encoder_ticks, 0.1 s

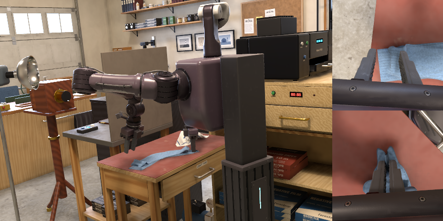R joints 90 35 -113 111 -69 -8 103, 396 -121 814, 0 0 -100, -88 47 0, 5. L joints 106 54 -119 127 -72 -20 0, 426 227 892, 29 10 -95, 33 -95 0, 36. Torso joints 711. Base. Camera -1012 896 1372, 83 -52 -19, -54 -84 -8
3072,2441,766,3310,1268,1954,3222,5,3257,2659,698,3493,1232,1825,2044,36,711,0,0,2048

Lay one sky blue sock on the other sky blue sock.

3074,2434,770,3307,1264,1959,3221,7,3259,2666,697,3495,1232,1825,2039,36,711,0,0,2048
